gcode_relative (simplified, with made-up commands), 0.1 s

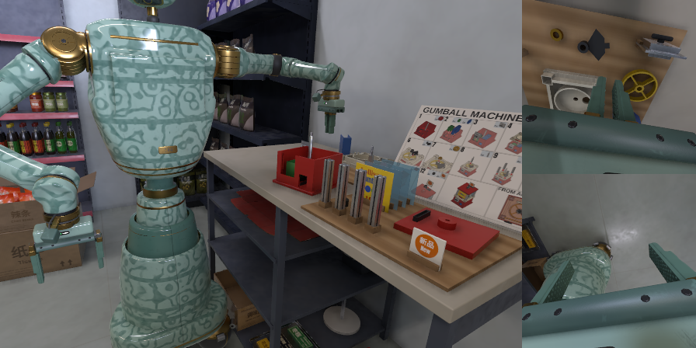R 359 -293 707, 0 0 -100, 0 -100 0, 110. L 227 621 968, 1 5 -100, -99 11 -1, 12. Base. Camera 1113 -237 1143, -82 50 -29, 52 86 3

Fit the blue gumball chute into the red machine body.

T2 G91 G1 X-10.1 Y21.1 Z-1.4 A-1.0 B0.1 C6.7 S11.8
